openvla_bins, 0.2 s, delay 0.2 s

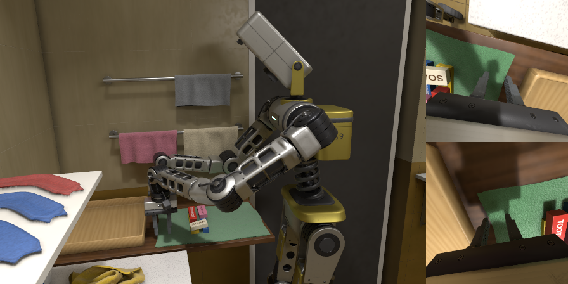R -203 276 1229, -1 98 22, 99 -3 16, 34. L -177 312 1065, 3 97 23, -99 6 -16, 34. Base. Camera 571, -3 -97 -23

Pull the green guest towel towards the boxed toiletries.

128 129 128 128 128 128 79 128 129 128 128 128 128 80 128 128 128
